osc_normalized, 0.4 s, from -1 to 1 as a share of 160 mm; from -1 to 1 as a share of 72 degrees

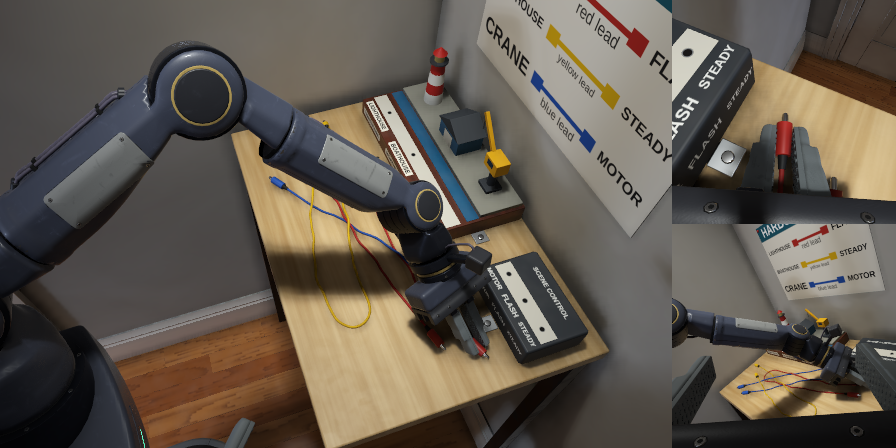R 366 -107 1135, 66 75 -7, 69 -64 -34, 110. L 642 47 816, 23 -67 -70, -95 -32 0, 12. Camera 363 -184 1545, 18 55 -81, 94 -34 -2

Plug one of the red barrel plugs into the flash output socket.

[0.000, -0.001, 0.000, 0.000, 0.000, 0.000, -1.00, 0.029, 0.016, 0.352, 0.069, -0.142, -0.101, 1.00]
